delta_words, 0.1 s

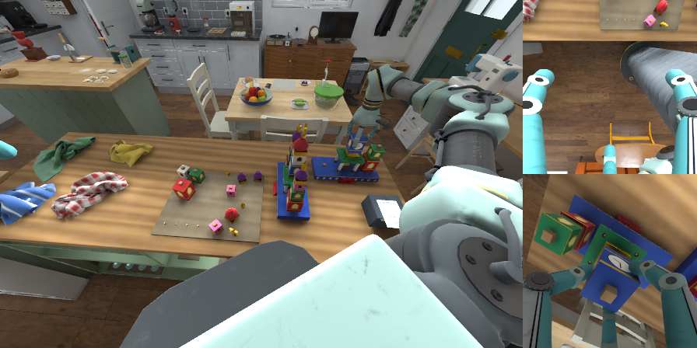R 408 468 590, 11 99 0, -99 11 6, 54, tips 0 -32 145, 31 18 150, -32 17 150. L -385 138 120, 0 100 0, 90 0 44, 142, tips 0 82 147, 71 -41 147, -71 -41 147. Base. Head -26 49. Camera 670, 0 76 65, 100 0 0

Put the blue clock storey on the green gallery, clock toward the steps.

R right 1 down 1 near 1 tipleft 1 close 15t500505499i488494497m512495497 L right 0 B500500500 E501500
